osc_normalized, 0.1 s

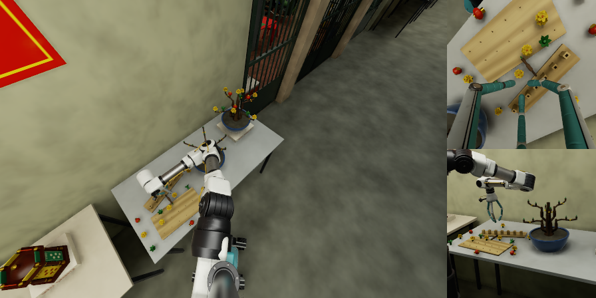R 409 -378 155, -5 -9 -99, 95 -31 -2, 32, tips 0 -23 199, 19 11 199, -19 12 200. Base. Head -83 58. Camera -18 -80 1253, 6 -52 -85, -99 -12 0

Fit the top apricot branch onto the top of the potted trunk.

[0.028, 0.033, -0.098, -0.022, -0.006, 0.051, 0.63, 0.000, 0.000, 0.000, 0.000, 0.000, 0.000, 0.000, 0.000, 0.000, 0.000, 0.000, 0.000, 0.000, 0.000]
